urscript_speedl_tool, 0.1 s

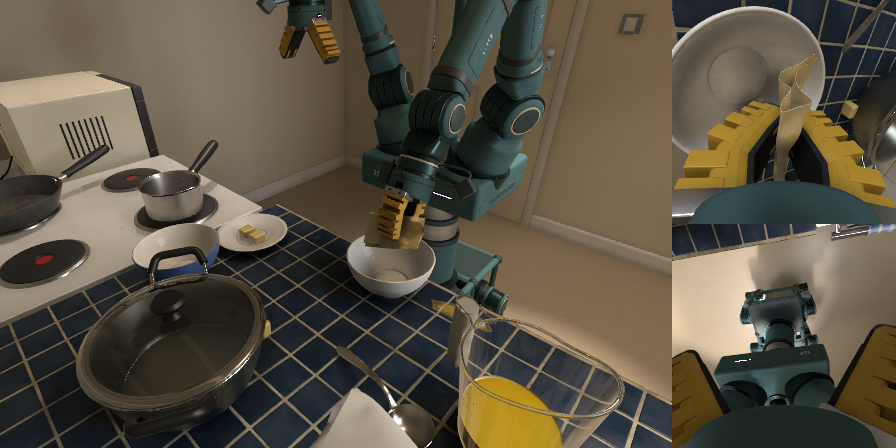R -58 122 847, 0 100 0, -72 0 70, 87. L 86 342 539, -34 87 -35, -61 -49 -62, 0. Camera 456, -1 51 86, 100 2 0

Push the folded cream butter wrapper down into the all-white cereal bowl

speedl(in_tool([0.000, 0.000, 0.000, 0.00, 0.00, 0.00]), a=5) # right
rq_move(1) # right
speedl(in_tool([0.000, 0.000, 0.000, 0.00, 0.00, 0.00]), a=5) # left
rq_move(255) # left
